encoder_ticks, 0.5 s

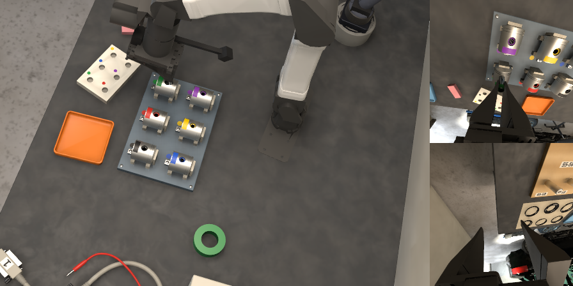R joints -10 -6 109 56 75 -24, 352 -325 127, 37 19 -91, -30 95 8, 75. L joints -12 4 109 62 90 -5, 318 358 80, 9 2 -100, -12 99 1, 11. Camera 128 1020 1205, 4 -44 -89, -92 -37 14
1934,1983,3290,2690,2904,1773,75,1912,2090,3293,2749,3070,1991,11

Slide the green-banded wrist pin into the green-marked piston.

1934,1983,3290,2690,2904,1773,75,1909,2042,3347,2681,3068,1989,1
